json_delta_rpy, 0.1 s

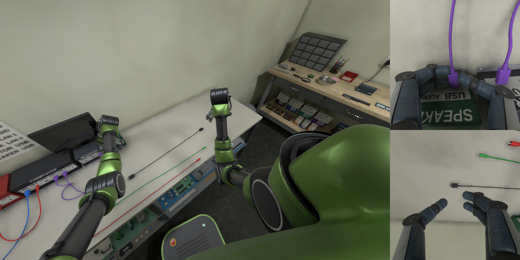R 584 -361 1041, 25 12 -96, -45 89 0, 29, tips 0 -23 145, 12 22 146, -12 23 147. L 713 257 880, 3 0 -100, -6 100 -1, 9, tips 0 12 127, 12 -14 131, -12 -14 131. Base. Head -24 50. Camera 105 -33 1601, 58 -26 -77, -41 -91 0

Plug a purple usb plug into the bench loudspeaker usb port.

{"right": {"position": {"x": -2.1, "y": 22.6, "z": -7.0}, "rotation": {"roll": -0.7, "pitch": 0.9, "yaw": 4.8}}, "left": {"position": {"x": -0.6, "y": -0.3, "z": 0.1}, "grip": 0.15, "thumb": {"thumb_x": 0.0, "thumb_y": 1.6, "thumb_z": 1.1}, "index": {"index_x": 0.0, "index_y": -1.6, "index_z": 0.5}, "middle": {"middle_x": 0.0, "middle_y": -1.5, "middle_z": 0.5}}}
